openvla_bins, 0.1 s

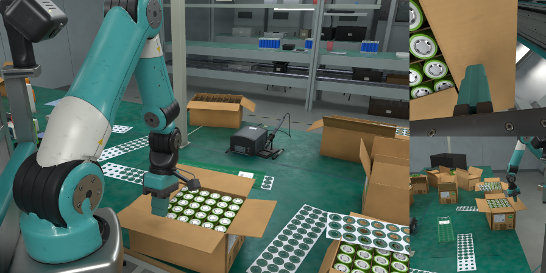R -117 191 875, -9 98 15, -39 10 -92, 0. Camera 692, 0 -93 -37

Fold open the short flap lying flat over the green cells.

134 122 143 136 129 124 4
